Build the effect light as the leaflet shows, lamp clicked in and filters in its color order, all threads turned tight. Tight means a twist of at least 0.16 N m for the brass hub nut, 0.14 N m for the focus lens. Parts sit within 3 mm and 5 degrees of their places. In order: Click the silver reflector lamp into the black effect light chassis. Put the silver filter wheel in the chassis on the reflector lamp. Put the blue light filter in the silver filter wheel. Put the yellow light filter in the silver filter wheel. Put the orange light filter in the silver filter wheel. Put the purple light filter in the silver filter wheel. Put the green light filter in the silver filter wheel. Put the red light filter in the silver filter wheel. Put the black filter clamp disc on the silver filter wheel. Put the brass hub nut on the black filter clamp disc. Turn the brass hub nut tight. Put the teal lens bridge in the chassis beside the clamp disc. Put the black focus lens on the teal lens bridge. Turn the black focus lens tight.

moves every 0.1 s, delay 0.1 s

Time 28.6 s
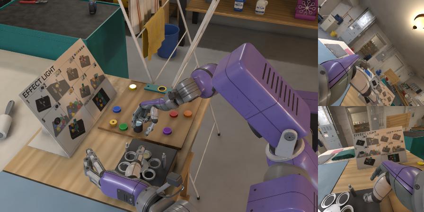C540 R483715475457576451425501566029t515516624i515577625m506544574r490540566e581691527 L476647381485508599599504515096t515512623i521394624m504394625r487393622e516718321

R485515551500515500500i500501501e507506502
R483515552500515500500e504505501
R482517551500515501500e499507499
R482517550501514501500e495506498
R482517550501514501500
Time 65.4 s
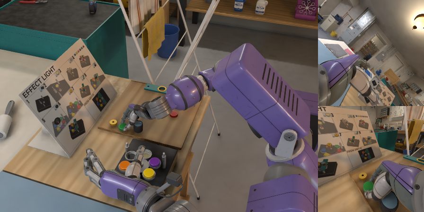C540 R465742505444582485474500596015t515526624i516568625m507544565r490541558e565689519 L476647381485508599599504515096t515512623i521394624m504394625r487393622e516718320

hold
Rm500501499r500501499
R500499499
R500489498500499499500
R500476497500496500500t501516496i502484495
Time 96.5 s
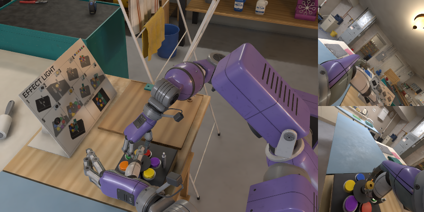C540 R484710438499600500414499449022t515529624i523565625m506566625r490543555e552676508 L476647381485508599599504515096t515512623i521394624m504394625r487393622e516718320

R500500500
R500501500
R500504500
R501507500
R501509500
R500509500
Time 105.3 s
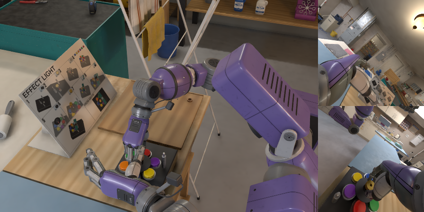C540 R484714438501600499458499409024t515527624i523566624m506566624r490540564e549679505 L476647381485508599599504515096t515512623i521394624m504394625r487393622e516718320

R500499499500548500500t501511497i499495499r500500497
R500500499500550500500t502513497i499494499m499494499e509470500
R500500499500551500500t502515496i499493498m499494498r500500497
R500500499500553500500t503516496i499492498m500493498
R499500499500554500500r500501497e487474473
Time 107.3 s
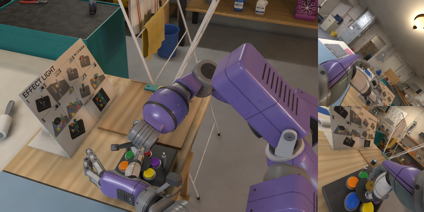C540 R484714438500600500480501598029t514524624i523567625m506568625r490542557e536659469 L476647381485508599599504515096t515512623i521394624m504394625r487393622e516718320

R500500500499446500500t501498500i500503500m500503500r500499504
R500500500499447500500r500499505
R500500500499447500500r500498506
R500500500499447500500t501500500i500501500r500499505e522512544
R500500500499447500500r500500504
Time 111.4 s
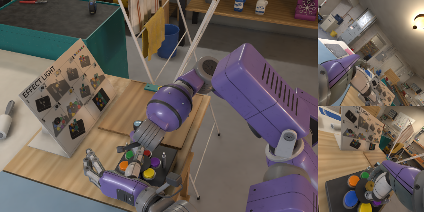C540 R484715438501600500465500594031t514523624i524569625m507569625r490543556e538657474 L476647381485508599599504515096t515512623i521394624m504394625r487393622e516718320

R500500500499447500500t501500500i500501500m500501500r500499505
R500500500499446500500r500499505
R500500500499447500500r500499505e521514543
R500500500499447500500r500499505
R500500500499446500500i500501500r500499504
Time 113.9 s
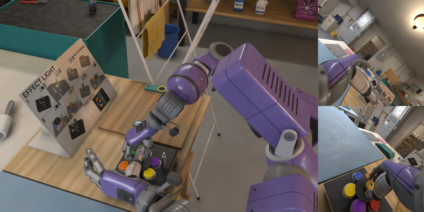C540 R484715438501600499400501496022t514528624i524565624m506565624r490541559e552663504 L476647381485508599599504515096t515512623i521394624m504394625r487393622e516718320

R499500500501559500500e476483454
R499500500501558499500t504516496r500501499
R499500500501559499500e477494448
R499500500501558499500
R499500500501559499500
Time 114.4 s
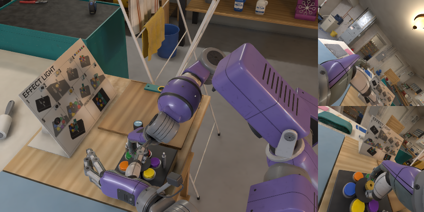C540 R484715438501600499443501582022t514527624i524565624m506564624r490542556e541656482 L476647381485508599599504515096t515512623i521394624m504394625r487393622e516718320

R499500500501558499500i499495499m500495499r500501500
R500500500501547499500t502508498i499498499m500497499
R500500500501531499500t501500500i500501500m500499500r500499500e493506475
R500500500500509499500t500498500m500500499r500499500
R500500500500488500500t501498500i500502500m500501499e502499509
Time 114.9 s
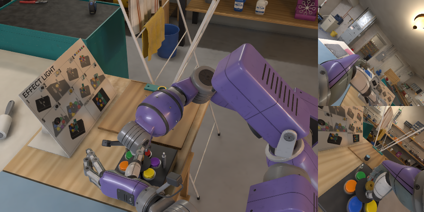C540 R484715438500600500517500599024t513526624i524565624m506565625r490542556e534661464 L476647381485508598599503515096t515512623i521394624m504394625r487393622e516718320

R501500500499469500500t501498500i500502500m500502499e507492523
R500500500499454500500t500497500i500504500m500503500
R500500500500446500500t500497500i500502500m500503500e516487539
R501501499500444499500
R501500500499443499500t501499500i500501501m500502501r500499505
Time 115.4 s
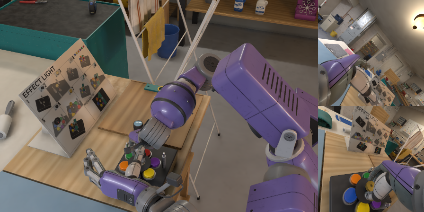C540 R483715438500600500450500586032t514522624i524569624m506569624r490542556e538657475 L476647381485508599599504515096t515512623i521394624m504394625r487393622e516718320

R501500500499444500500i500502501m501502501
R500500501499443500500r500500506
R500500500499444500500i500502500r500499505e523517544
R500500501499444500500m500501500r500499504
R500500501498446500500r500499503
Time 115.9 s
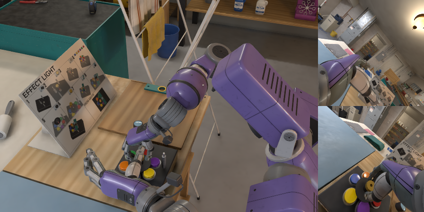C540 R484715438501600501400501504034t514522624i524571625m507571625r490541564e549661499 L476647381485508599599504515096t515512623i521394624m504394625r487393622e516718320

R499501501498449500500
R499501501498450500500e503525512
R499500500499454500500t501503500i500497500m500497500
R499500500499465500500t501505500i500495500m500495500
R499501500499479499500
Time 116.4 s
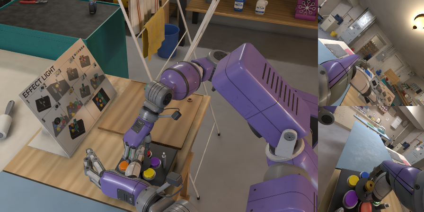C540 R484715438500600500432500427032t515523624i524570625m506571625r490540566e553673508 L476647381485508599599504515096t515512623i521394624m504394625r487393622e516718320

R500500500499490499500t500504500i500495500m500495500
R500500500500497500500t500499500i499500500m500499500
R500500500t500504499i500499499m500499499r500500499
Rt501511497i499496499m500496498r500500497
R500500500500505500500
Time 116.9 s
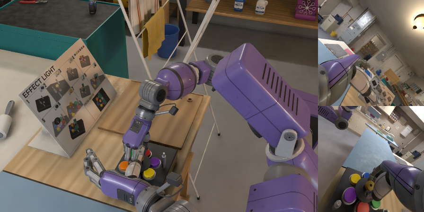C540 R484715438501600500442500418025t515526624i523566625m506566625r490540565e551677507 L476647381485508599599504515096t515512623i521394624m504394625r487393622e516718320

R500500500500522500500t501511498m500495499r500500497e506486503
R500500500500540499500t500511498i500495499r500500497
R500500500500549500500t501512497i500494498m500495498
R500500499500550500500t501514496i499493498m499493497r500500497e498471487
R499500499500551500500t502515496i499493498r500501497
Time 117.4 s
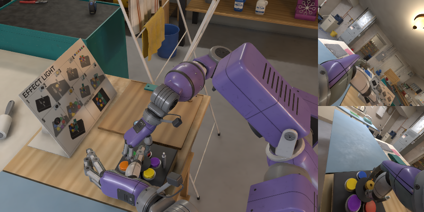C540 R484715438501600499408501461022t514528624i524565625m507565625r490540561e553669507 L476647381485508599599504515096t515512623i521394624m504394625r487393622e516718320

R499500500501553500500
R499500500501554500500t503515496r500501498e481479464
R499500500501554500500
R499500500500553500500m500494498r500501498
R499500500500554499500e479493454
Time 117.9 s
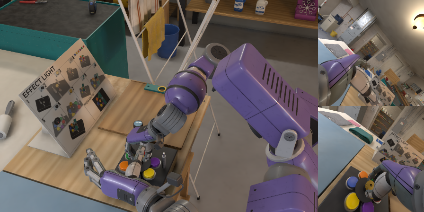C540 R484715438500600499413501550022t514528624i524564625m506564624r490541557e546658493 L476647381485508599599504515096t515512623i521394624m504394625r487393622e516718320

R500500500501554499500
R500500500501555499500
R499500500501554499500
R500500500500551499500t503513497i499495499m500496499r500501500
R500500500500539499500t502505499i500498500m500498500e491509471
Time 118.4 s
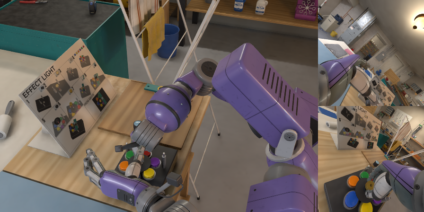C540 R484715438500600500488500599022t514527624i524564625m506565624r490542556e536659471 L476647381485508598599504515096t515512623i521394624m504394625r487393622e516718320

R500500500500524499500t501500500i500501500m500501500r500499500
R500500500500501499500t500499500i500501500r500499500
R500501500500482499500t501498500i500502500m500502500
R500500500499463500500t501498500i500503500m500502500
R500500500499451500500t501496500i500504500m500504500e513486534
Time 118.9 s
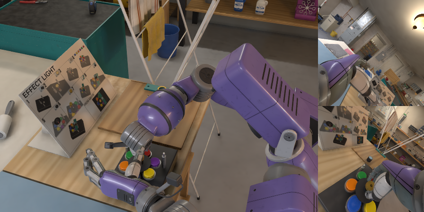C540 R484715438501600500499500600027t514525624i524566625m506567625r490542556e534660465 L476647381485508599599504515096t515512623i521394624m504394625r487393622e516718320

R501500500499446500500t500497500
R501500500499444500500r500500501
R501500500499443500500i500502500r500499505
R500500500499444500500m501501500r500499506
R500501500499443500500r500499506
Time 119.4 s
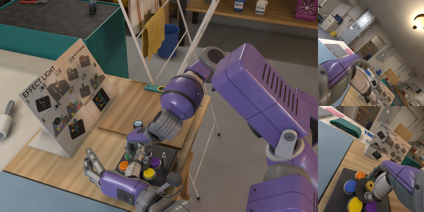C540 R484715438501600500417501556034t514522624i524570625m506570625r490541559e543657486 L476647381485508599599504515096t515512623i521394624m504394625r487393622e516718320

R500500500499443500500t501500500r500499505e523518543
R500500501499445500500m500501500r500499504
R500500501498447500500i500501500
R499500501498449500500
R499500501498450500500
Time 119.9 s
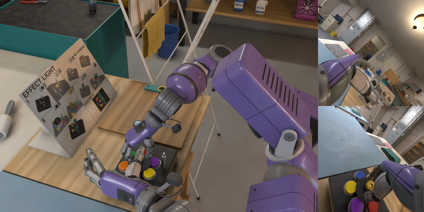C540 R484715438501600501408501462035t515522624i524572625m506572625r490540565e553667506 L476647381485508599599504515096t515512623i521394624m504394625r487393622e516718320

R499500500499457500500t500505500i500496500m500496500e495521501
R499501500499469500500
R499500499499483499500m500496500
Rt500504500i500496500m500496500
R500500500t500503499i499499500m500499500
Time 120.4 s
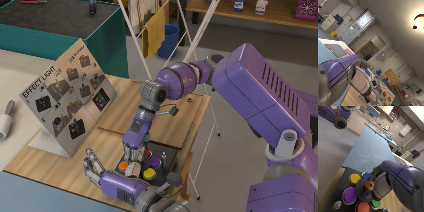C540 R484715438501600499442500419028t515525624i524568625m506568625r490540566e551676507 L476647381485508599599504515096t515512623i521394624m504394625r487393622e516718320

R500500500500500500500t500509498i499497499m500498499r500501498
Rt501515496i499495499m500496498r500500497
Rt501515496m500494498
R499500500500509500500t501516496i499493499m500493498r500500497
R499500500500528500500t501516496i499493498r500500497
R500500500501544500500e509471501
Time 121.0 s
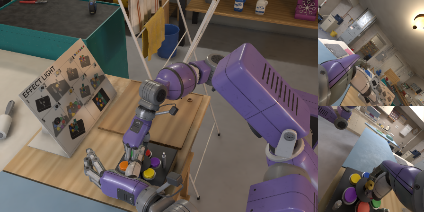C540 R484715438501600499439500421023t515528624i524565625m506565624r490540562e551676507 L476647381485508599599504515096t515512623i521394624m504394625r487393622e516718320

R500500499501550500500r500500497
R500500499500551500500
R499500500500552500500r500501497
R499500500500553500500e484477469
R499500500501554500500
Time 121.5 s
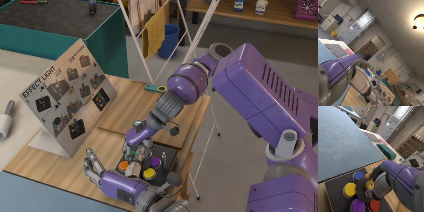C540 R484715438501600499400501492022t514528624i524565625m507565625r490540558e551663503 L476647381485508599599504515096t515512623i521394624m504394625r487393622e516718320

R499500500501554500500t503515496r500501499
R499501500501554499500e478490454
R499500500501553499500
R500500500501553499500i499495499m499495498r499502499
R500501500501554499500e482505455
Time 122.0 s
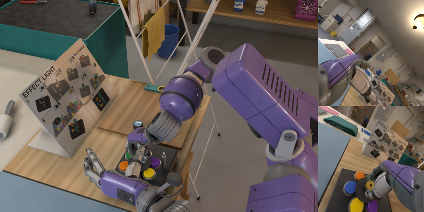C540 R484715438501600499434501575022t515527624i524565625m507565624r490542556e541656482 L476647381485508599599504515096t515512623i521394624m504394625r487393622e516718320

R500500500501554499500t503515496
R500500500501549500500t502510498i500497499m500497499
R500501500500536500500t501502500i500499500m500499500r500499500
R500501500500517499500t500499500i500501500m501500500
R501501500500495499500t501499500i500502500m500501500
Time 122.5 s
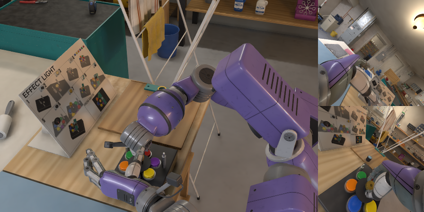C540 R484715438500600500512500599023t514527624i524565625m506566625r489544555e534661464 L476647381485508598599503515096t515512623i521394624m504394625r487393622e516718320

R501501500499476499500t501498500i500503500m500502500
R500500500499459499500t501498500i500503500m500503500e511486528
R500500500499448500500t500496500i500503500m500504500
R501500500499444500500
R501500500499443500500r501499502
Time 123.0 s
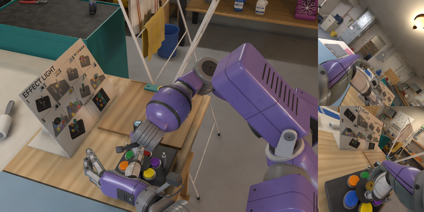C540 R483715438501600500467500594030t515523625i524569625m506569625r489543555e537657473 L476647381485508599599504515096t515512623i521394624m504394625r487393622e516718320

R500499500499444500500i500501500r501499505
R500500500499444500500i500502500m500501500r501497506
R500500500499442500500r500498506e524514546
R500500501499445500500r500499505
R500500500499446500500r500500504
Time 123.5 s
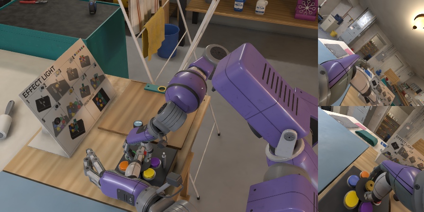C540 R484715438501600500402501522035t515521624i524571625m506571625r490540562e548661497 L476647381485508599599504515096t515512623i521394624m504394625r487393622e516718320

R500500501498447500500
R499500501498450500500
R499500501498452500500t500502500e499522506
R499500500499461500500t500506500i500496500m500496500
R499500500499474500500
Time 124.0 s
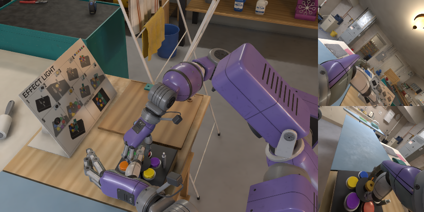C540 R484715438501600500424501435035t515522624i524572625m506572625r490540565e553672508 L476647381485508599599504515096t515512623i521394624m504394625r487393622e516718320

R500501499499487500500t500505500m500496500
R500501500499495499500t501500500i500496500m500496500
Rt501504499i499500500m501500500
Rt501510497i499498499m500498499r500501498
R500500500500501500500t501516496i499495499m500495498r500500497
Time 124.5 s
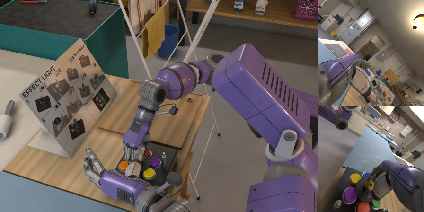C540 R484715438501600499442500418026t515526625i524567625m506566625r490540565e551676507 L476647381485508599599504515096t515512623i521394624m504394625r487393622e516718320

R500500500501515500500t501517495i500494498
R499500499501534500500i500493499m500494498r500500497
R499500499501547500500t502516496i499493498m500493498r500500497
R499500499500550500500e501471491
R499500499500551500500r500500497
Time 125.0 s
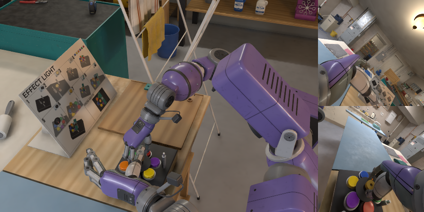C540 R484715438501600500416501446022t514529624i524566625m506566624r490540561e553670508 L476647381485508599599504515096t515512623i521394624m504394625r487393622e516718320

R499500499501552500500m500494498
R499500500501554500500e482477466
R499500500501553500500r500501498
R499500500501554500500
R499500500501553500500e478491453
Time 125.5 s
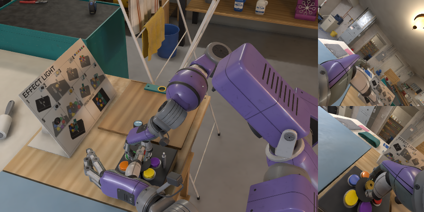C540 R484715438501600499406502535022t514528624i523565625m506565624r490541558e547659495 L476647381485508599599504515096t515512623i521394624m504394625r487393622e516718320

R499500500502553500500m499495498r499501499
R499500500502553499500
R499500500501553499500e483506456
R500500501501554500500e483514459
R500500501501546500500t502508498i500497499m500497499
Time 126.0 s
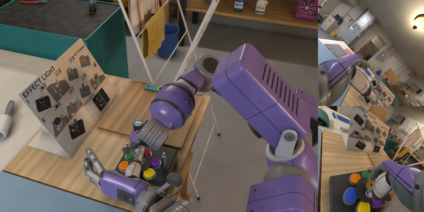C540 R484715438501600499472501596022t514528624i523565624m506565624r489542556e537658473 L476647381485508598599504515096t515512623i521394624m504394625r487393622e516718320

R500500501501529499500t501500500i500499500m500499500e494507478
R500500501500510499500t500499500i500501500m500501500
R500500500500490499500t501499500i500502500m500502500e502499507
R500500500500470500500t501499500i500503500m500503500
R500500500500455500500t500498500i500503500m500503500e512486531
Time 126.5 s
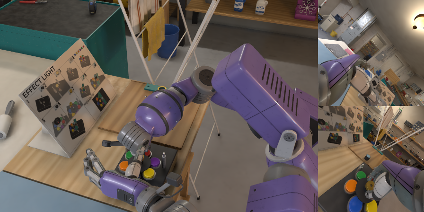C540 R484715438501600500510500599026t513526625i523567625m505567625r489542556e534661465 L476647381485508599599504515096t515512623i521394624m504394625r487393622e516718320

R501500500499447500500t500496500m500503500
R501500500499444500500
R501500500499444500500t500497500r500499502
R500500500499444500500t501499500i500501501r500499505
R500500500499443500500i500502501m501501501r501498507
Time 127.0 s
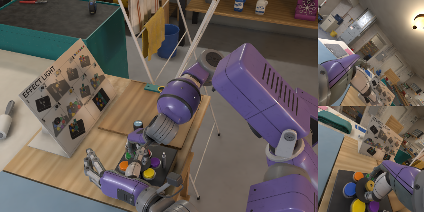C540 R484715438501600500428501570033t514522625i523569625m506571625r489542556e542657484 L476647381485508599599504515096t515512623i521394624m504394625r487393622e516718320

R500500500499443500500e524515545
R500500501499443500500r500500505
R500500501499447500500
R499500501498447500500r500500502
R499500500498449500500
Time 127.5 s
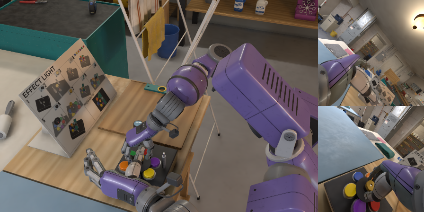C540 R484715438501600501402501478035t515521625i523571626m506572626r490540565e552666505 L476647381485508599599504515096t515512623i521394624m504394625r487393622e516718320

R499500501498453500500t500504500i500497500m500496500e498524505
R499500500499464500500t500506500i500494500m500494500
R499500500499477500500m500494500
R500501499499490500500t500502500i500499500m500498500
R500500500500497500500t501506498i500498499m500497498
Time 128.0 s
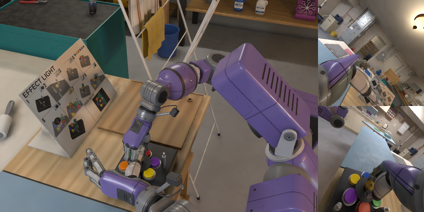C540 R484715438501600500440500420026t515525625i524567626m506566626r490540566e551676507 L476647381485508599599504515096t515512623i521394624m504394625r487393622e516718320

Rt501513496i499495498m500495497r500500497
Rt502517495i499492498m499493497
R500500500500503500500t501516496r500500497
R500500500500519500500m500493498r500500497
R500500500500537500500m500493498e509477503
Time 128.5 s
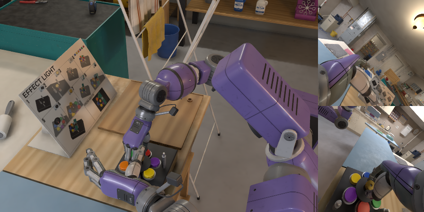C540 R484715438501600500441500419022t515528624i523565625m506565625r490540563e551677507 L476647381485508599599504515096t515512623i521394624m504394625r487393622e516718320

R500500500500547500500i499493498r500500497
R500500500500551500500r500501497
R499500499500553500500e490473478
R499500499500556500500
R499500500500556500500t502513496i499494498r500501498e480477462
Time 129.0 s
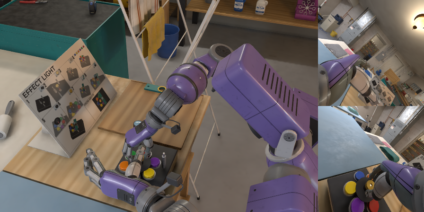C540 R484715438501600500401501484022t514528624i524565625m506565625r490541558e552664504 L476647381485508599599503515096t515512623i521394624m504394625r487393622e516718320

R499500500501557499500m500494498
R499500500501556499500t502513497i499495499m500495498
R500500500501557499500t502515496m500495498r500501499e477494450
R500500500501558500500t502516496i499494499m500494498
R500500500501558499500e481504451
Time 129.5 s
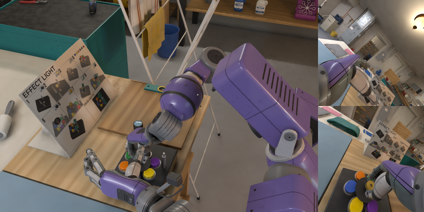C540 R484715438501600499432501573023t514527624i524565625m506564625r490542556e541657483 L476647381485508598599504515096t515512623i521394624m504394625r487393622e516718320

R500500500500548499500t501508498i500497499m500497499
R500500500500532499500t501500500i500501500m500499500r500499500
R500500500500511499500t501499500m500501500
R500500499500490500500t501498500i500502500m500501500e500502506
R500500499500471500500t501498500i500503500m500502500
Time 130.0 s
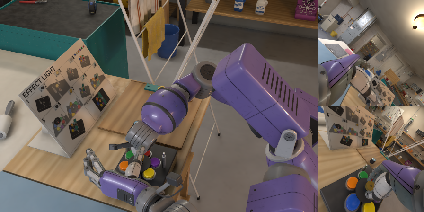C540 R484715438501600500493500600025t513525624i524565625m506565625r490542556e535659468 L476647381485508599599503515096t515512623i521394624m504394625r487393622e516718320

R500501500499456500500t501498500i500503500m500503500
R501500500499447500500t500497500i500504500m500504499
R501500500499444500500t500498500m500504499r500500502e521497547
R501500500499443500500t500499500m500503500r500499505
R500500500499443500500t501500500i500502500r500499505
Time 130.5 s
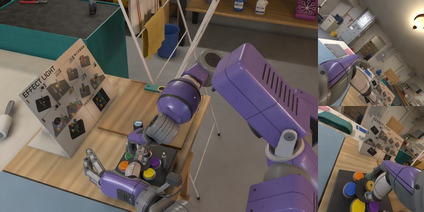C540 R484715438501600500427501569033t514522624i524570625m506570625r490542556e541658485 L476647381485508599599504515096t515512623i521394624m504394625r487393622e516718320

R500501500499443500500t501500500r500499506e523517544
R500501501499443500500r500499505
R500500501499444500500r500500504
R500500501499448500500
R499500500498450500500r500500501
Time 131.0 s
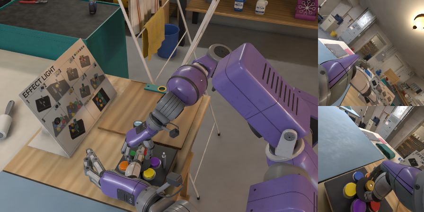C540 R484716438501600501403501476035t515522624i524572625m506572625r490540565e552666505 L476647381485508599599504515096t515512623i521394624m504394625r487393622e516718320

R499500500498451500500r500500501
R499500500499453500500t500502500i500498500m500498500e489530495
R499500500499463500500t500504500i500496500m500495500
R500501500499476500500t500504500i500496500
R500501500500489500500t500504500i500496500m500495500
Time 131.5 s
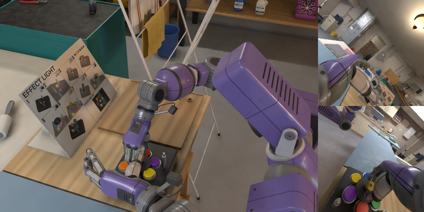C540 R484715438500600500451500413031t515524624i524570625m506570625r490540566e550680506 L476647381485508598599504515096t515512623i521394624m504394625r487393622e516718320

R500500500500496500500t500499500i500501500m500500499
Rt500505499i500499500m500499499r500500499
Rt501511497i499496499m500496498r500500497
Rt501515496i499493498m500493498
R500500500500504500500r500500497
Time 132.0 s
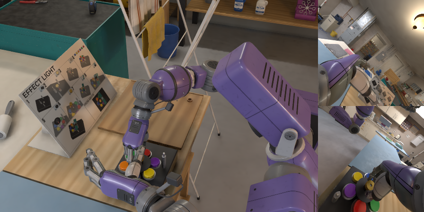C540 R484715438500600499460499408025t515527624i524567625m506566624r490540565e548681505 L476647381485508599599504515096t515512623i521394624m504394625r487393622e516718321

R500500500501521499500t501513497r500500497
R500500500501539499500t501511497i500496499m500496499
R500500500501550500500r500500497
R500500499500552501500t502510498r500500497e507473501
R500500499500553500500
